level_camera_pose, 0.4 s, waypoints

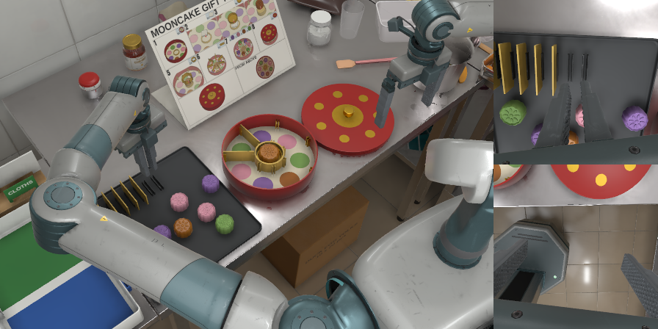R 360 911 841, 0 100 0, 87 0 49, 128. L -248 1055 785, 0 100 1, 65 -1 76, 14. Camera 1159, 0 80 60, 100 0 0
R590728460500600500587500549128 L438764446500600501565499576014

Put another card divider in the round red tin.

L429772442500600500578500563014
